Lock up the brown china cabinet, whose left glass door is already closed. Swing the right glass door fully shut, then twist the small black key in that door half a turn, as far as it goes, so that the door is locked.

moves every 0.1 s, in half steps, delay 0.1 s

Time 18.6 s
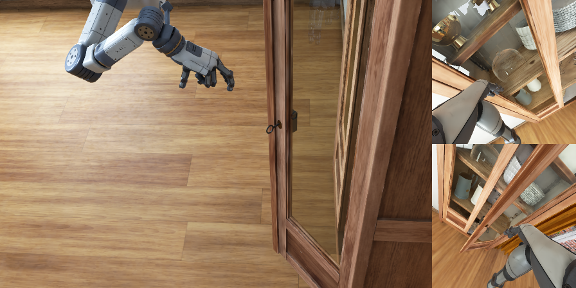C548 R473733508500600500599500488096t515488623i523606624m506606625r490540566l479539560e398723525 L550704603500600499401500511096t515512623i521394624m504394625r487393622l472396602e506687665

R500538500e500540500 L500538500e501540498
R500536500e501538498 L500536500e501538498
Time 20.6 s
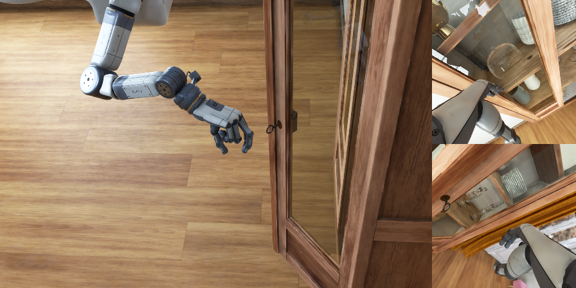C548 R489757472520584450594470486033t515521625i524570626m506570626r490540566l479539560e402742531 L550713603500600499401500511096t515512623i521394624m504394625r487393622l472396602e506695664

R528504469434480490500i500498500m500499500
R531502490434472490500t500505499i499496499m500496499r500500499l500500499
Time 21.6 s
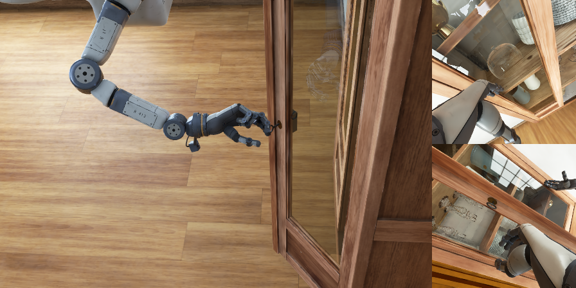C548 R505762492580506440560488579026t515526625i523568625m506567625r490540566l478539559e397727521 L550713603500600499401500511096t515512623i521394624m504394625r487393622l472396602e506695664

R489526568485464500500r500500501
R490518546491474500500
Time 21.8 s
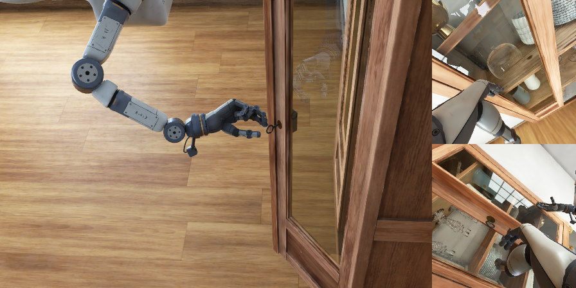C548 R504767504591501458542497591026t515526625i523568625m506567625r490540566l478539560e399725519 L550713603500600499401500511096t515512623i521394624m504394625r487393622l472396602e506695664

R495510524495486502500
hold
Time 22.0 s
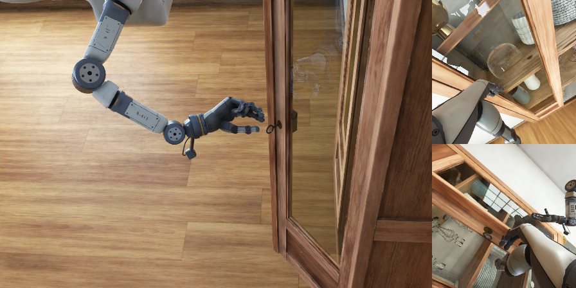C548 R503768508593500464536499593026t515526625i523568625m506567625r490540566l478539560e399725518 L550713603500600499401500511096t515512623i521394624m504394625r487393622l472396602e506695664

hold
hold
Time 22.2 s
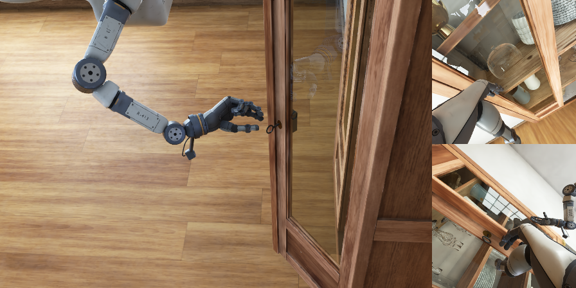C548 R503769509594500466534500594026t515526625i523568625m506567625r490540566l478539560e400724518 L550713603500600499401500511096t515512623i521394624m504394625r487393622l472396602e506695664

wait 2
R501498498
hold
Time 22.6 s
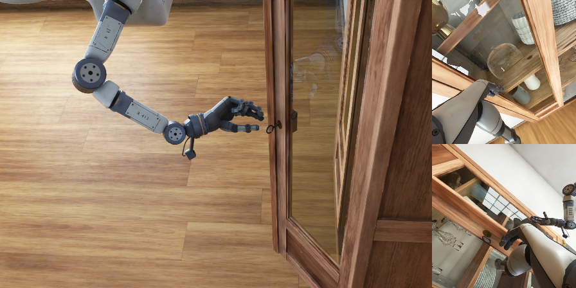C548 R503769509594500466534500594026t515526625i523568625m506567625r490540566l478539560e400724518 L550713603500600499401500511096t515512623i521394624m504394625r487393622l472396602e506695664

hold
hold
R511500509
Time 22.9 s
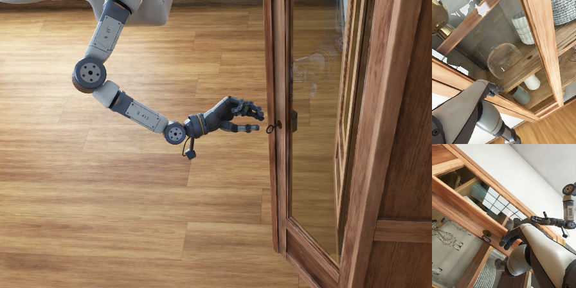C548 R503768509594500466534500594026t515526625i523568625m506567625r490540566l478539560e400724518 L550713603500600499401500511096t515512623i521394624m504394625r487393622l472396602e506695664

R521500516
R525498518
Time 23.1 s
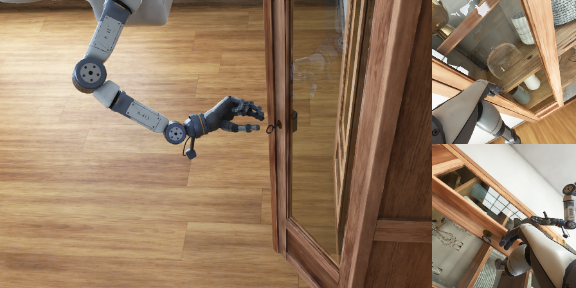C548 R505768510594500466534500594026t515526625i523568625m506567625r490540566l478539560e401725518 L550713603500600499401500511096t515512623i521394624m504394625r487393622l472396602e506695664

R524498520
R527498523
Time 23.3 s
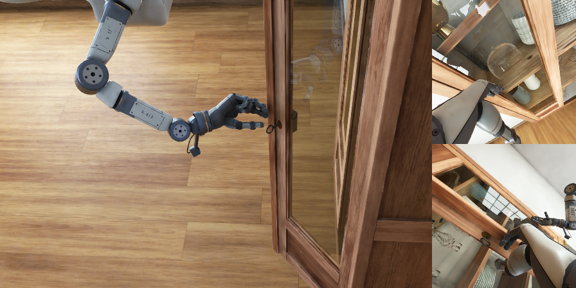C548 R508768512594500466534500594026t515526625i523568625m506567625r490540566l478539560e402727518 L550713603500600499401500511096t515512623i521394624m504394625r487393622l472396602e506695664

R528500526
R537498530500502500500
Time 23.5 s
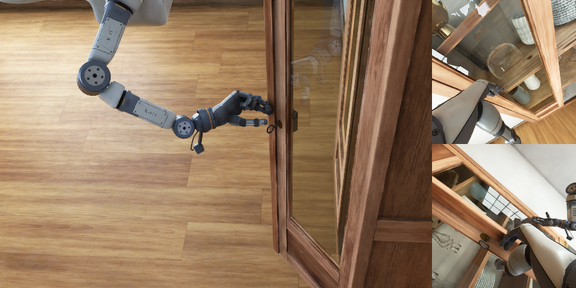C548 R510768514594500466534500594026t515526625i523568625m506566625r490540566l478539560e402727518 L550713603500600499401500511096t515512623i521394624m504394625r487393622l472396602e506695664

R543500535
R553500537
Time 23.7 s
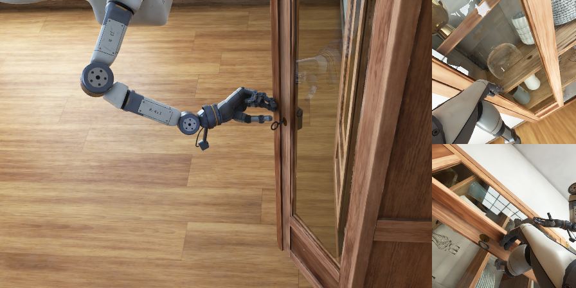C548 R514768517594500465535500594026t515526625i523568625m506566625r490540566l478539560e404730519 L550713603500600499401500511096t515512623i521394624m504394625r487393622l472396602e506695664

R559500535
R562500533500502500500
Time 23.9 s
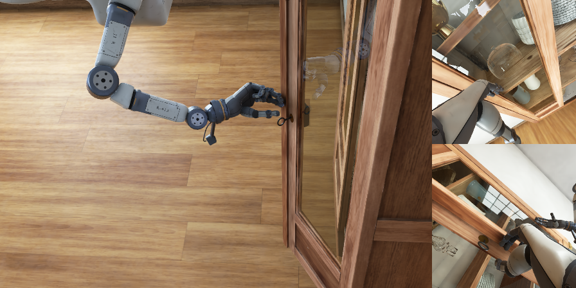C548 R520768522594500465535500594026t515526625i523568625m506566625r490540566l478539560e407733520 L550713603500600499401500511096t515512623i521394624m504394625r487393622l472396602e506695664

R563502531
R566502528
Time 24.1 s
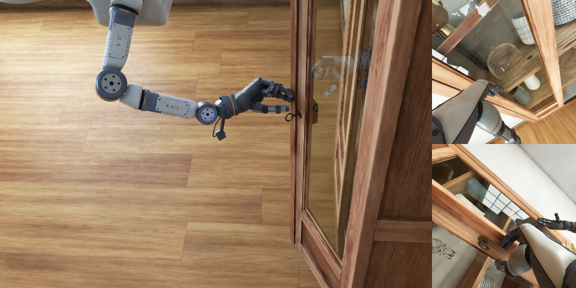C548 R526768525593500464536500593026t515526625i523568625m506567625r490540566l478539560e412737521 L550713603500600499401500511096t515512623i521394624m504394625r487393622l472396602e506695664

R566500524
R568500520
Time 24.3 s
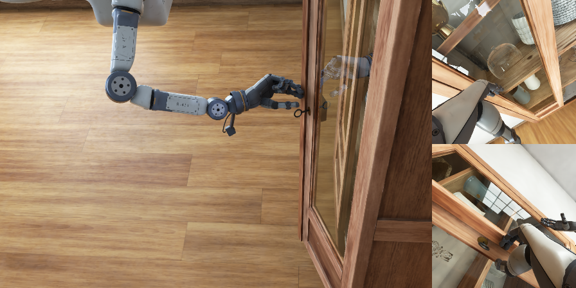C548 R534768529593500464536500593026t515526625i523568625m506567625r490540566l478539560e418740522 L550713603500600499401500511096t515512623i521394624m504394625r487393622l472396602e506695664

R565502516501502503500
R560502512
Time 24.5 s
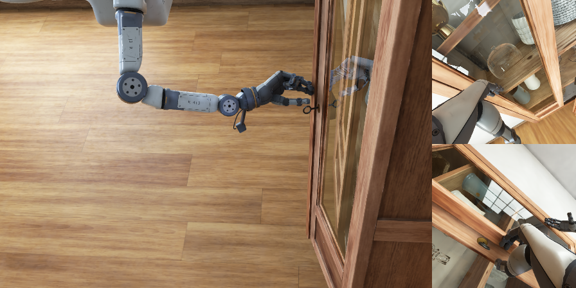C548 R543768532593500464536500593026t515526625i523567625m506567625r490540566l478539560e428743524 L550713603500600499401500511096t515512623i521394624m504394625r487393622l472396602e506695664

R557500511500502500500
R550500505
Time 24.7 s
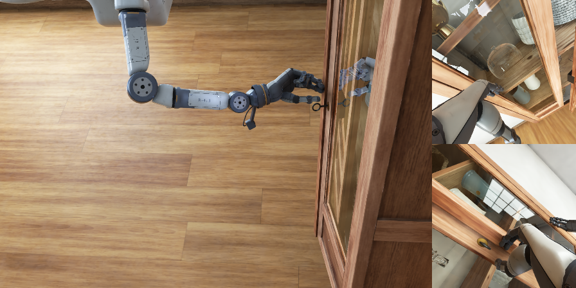C548 R548768533593500464536500593026t515526625i523567625m506567625r490540566l478539560e431744524 L550713603500600499401500511096t515512623i521394624m504394625r487393622l472396602e506695664

R544500505
R539500502
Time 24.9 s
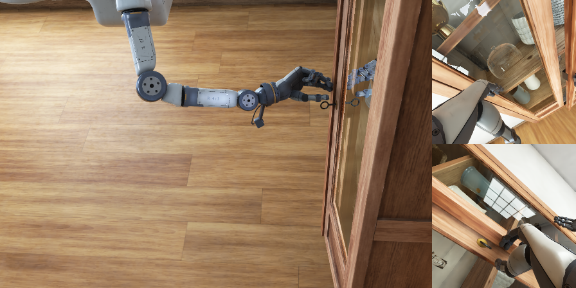C548 R554768534593500463537500593026t515526625i523567625m506567625r490540566l478539560e436745526 L550713603500600499401500511096t515512623i521394624m504394625r487393622l472396602e506695664

R534500502
R529500500
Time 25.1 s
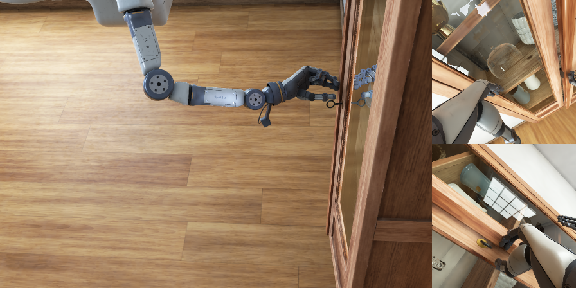C548 R560768534593500463537500593026t515526625i523567625m506567625r490540566l478539560e443744527 L550713603500600499401500511096t515512623i521394624m504394625r487393622l472396602e506695664

R522500499
R515502500
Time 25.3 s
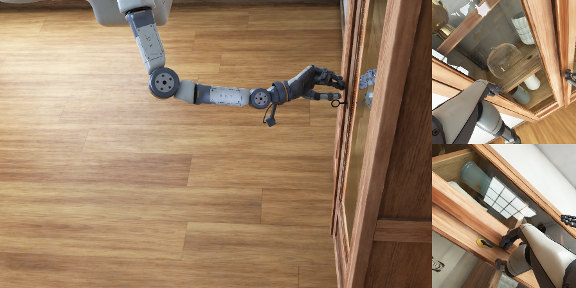C548 R563768534593500463537500593026t515526625i523567625m506567625r490540566l478539560e446744528 L550713603500600499401500511096t515512623i521394624m504394625r487393622l472396602e506695664

R512500499
R512500499500502500500
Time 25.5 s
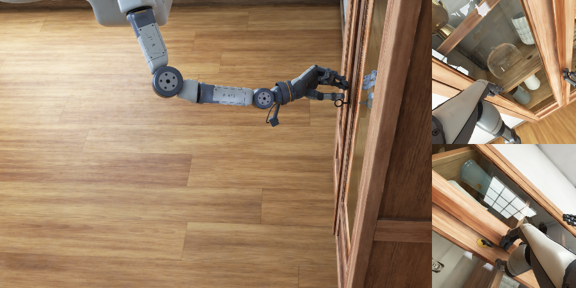C548 R564768535593500463537500593026t515526625i523567625m506567625r490540566l478539560e447744528 L550713603500600499401500511096t515512623i521394624m504394625r487393622l472396602e506696664

R509500500
R504500500
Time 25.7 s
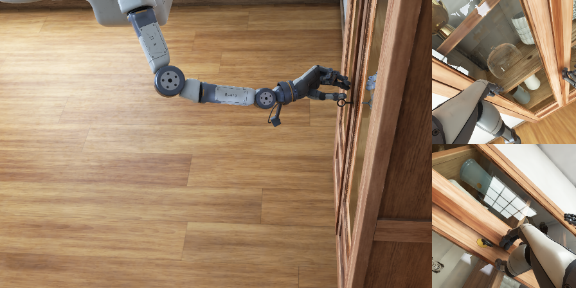C548 R565768534593500463537500593026t515526625i523567625m506567625r490540566l478539560e448744529 L550713603500600499401500511096t515512623i521394624m504394625r487393622l472396602e506696664

hold
hold
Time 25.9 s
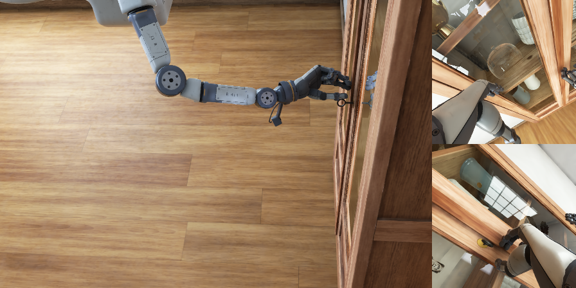C548 R566768534593500463537500593026t515526625i523567625m506567625r490540566l478539560e448744529 L550713603500600499401500511096t515512623i521394624m504394625r487393622l472396602e506696664

R496504498i501500501
R492508498
R488516497500498500500
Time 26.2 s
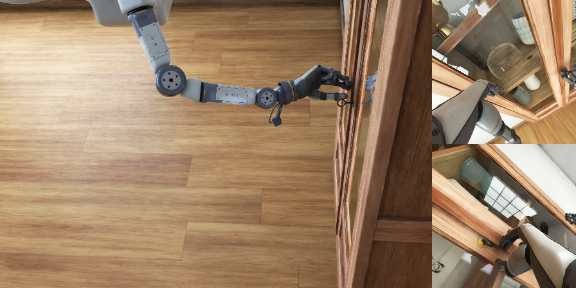C548 R565768534593500463537500593026t515526625i524568626m506567625r490540566l478539560e447744529 L550713603500600499401500511096t515512623i521394624m504394625r487393622l472396602e506696664

R489526499
R494534499
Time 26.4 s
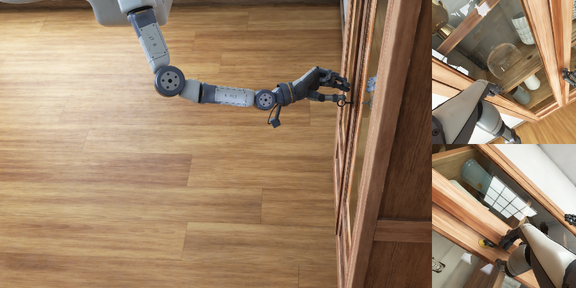C548 R564770534593500463537500593026t515526625i524567626m506567625r490540566l478539560e447745529 L550713603500600499401500511096t515512623i521394624m504394625r487393622l472396602e506696664

R496536498
R498532499
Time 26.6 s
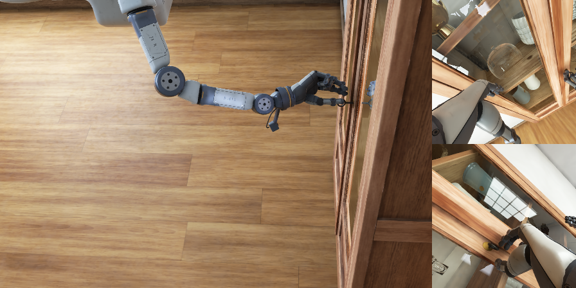C548 R563773534593500464536500593026t515526625i524567626m506567625r490540566l478539560e447746530 L550713603500600499401500511096t515512623i521394624m504394625r487393622l472396602e506696664

R500526500
R502514501
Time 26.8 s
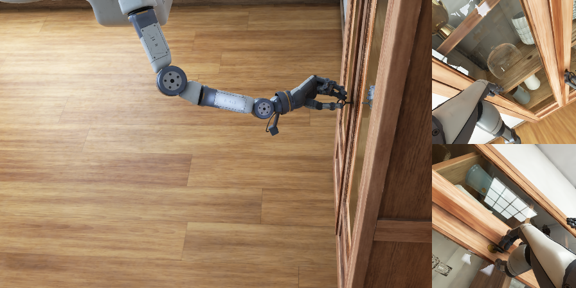C548 R563778534593500464536500593026t515526625i524567626m506567625r490540566l478539560e449747533 L550713603500600499401500511096t515512623i521394624m504394625r487393622l472396602e506695664

hold
hold
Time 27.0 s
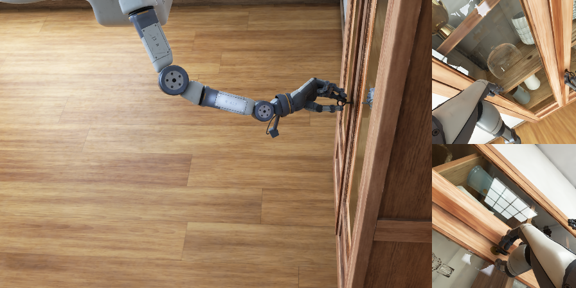C548 R563779534593500464536500593026t515526625i524567626m506567625r490540566l478539560e449747533 L550713603500600499401500511096t515512623i521394624m504394625r487393622l472396602e506695664

hold
hold
R498502499
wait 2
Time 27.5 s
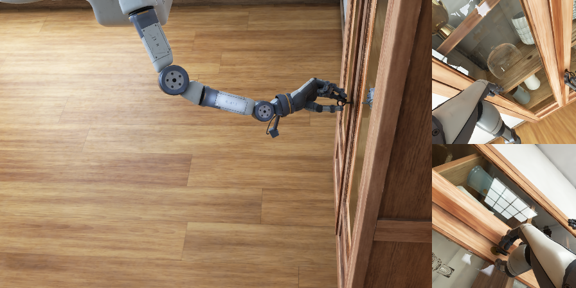C548 R563779534593500464536500593026t515526625i524567626m506567625r490540566l478539560e449747533 L550713603500600499401500511096t515512623i521394624m504394625r487393622l472396602e506696664

hold
Rt500506500i499493500m500495500
hold
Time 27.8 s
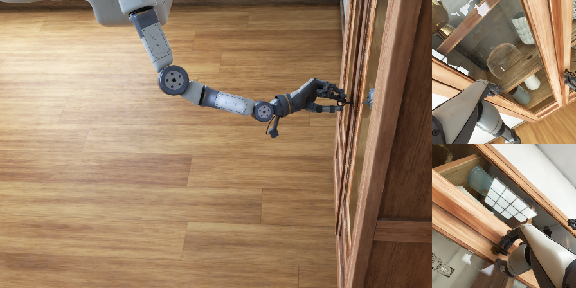C548 R563779534593500464536500593024t515527625i524566626m506566625r490540566l478539560e449747533 L550713603500600499401500511096t515512623i521394624m504394625r487393622l472396602e506696664

Rt500506500i500493500m500495500
Rt500505500i500493500m500495500
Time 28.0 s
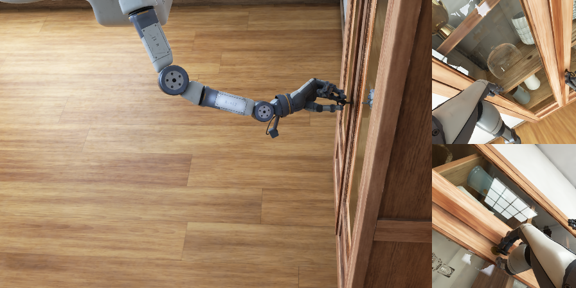C548 R563779534593500464536500593015t515532625i524561626m506563625r490540566l478539560e449747533 L550713603500600499401500511096t515512623i521394624m504394625r487393622l472396602e506696664

Rt500505500i500493500m500495500
Rt500505500i500492499m500495500
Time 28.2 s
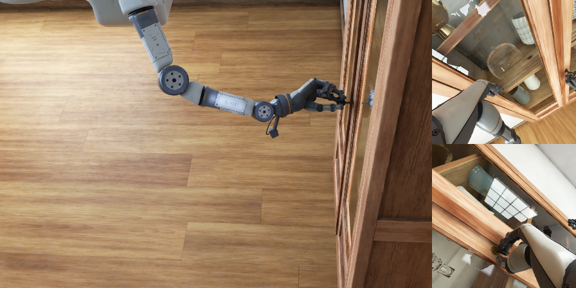C548 R563779534593500464536500593010t515534625i524558626m506560625r490540566l478539560e449747533 L550713603500600499401500511096t515512623i521394624m504394625r487393622l472396602e506696664

Rt500505500i500498499m500495500
Rt500505500m500495500
